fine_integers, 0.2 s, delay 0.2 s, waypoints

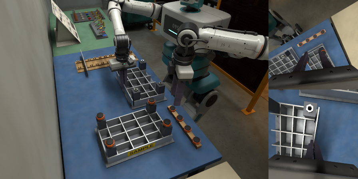R 445 -19 48, 0 0 -100, 99 -14 0, 4. L 375 312 193, -1 -1 -100, 47 88 -1, 48. Base. Camera 777 705 687, -37 -67 -64, -87 48 0
44474,-1895,4806,23686,20574,-26,375,37506,31226,19254,-7658,-30401,122,4793,0,0,0

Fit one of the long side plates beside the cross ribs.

44028,-1876,4806,23598,20598,-17,0,37514,31245,19210,-7672,-30359,40,4793,-11,4,-4
